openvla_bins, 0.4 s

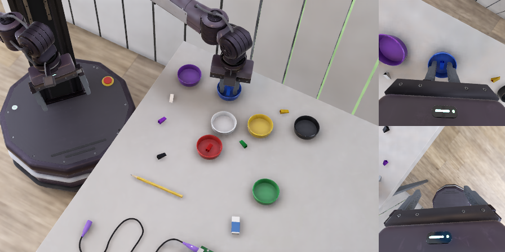R -328 -76 1585, 18 63 75, -93 37 -9, 110. L 112 -106 1697, -3 51 86, 98 17 -7, 26. Camera 2219, 2 -51 -86

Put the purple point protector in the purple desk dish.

128 128 128 128 128 128 255 128 122 117 128 132 133 60
